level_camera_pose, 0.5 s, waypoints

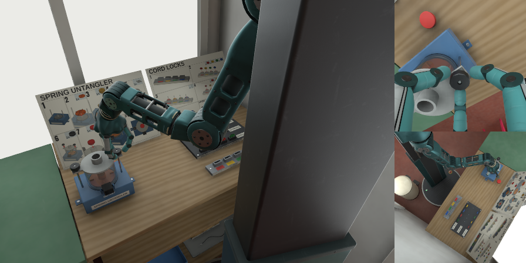R -272 596 688, 1 100 0, 82 0 -57, 33, tips 0 -25 152, 21 12 152, -22 12 152. Base. Camera 759, 0 60 80, 100 0 0
R432649422501600500582500443033t500500500i500500500m500500500 B500500500

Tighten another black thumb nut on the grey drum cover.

R432649422501600500583500444027t500504500i496498500m504498500
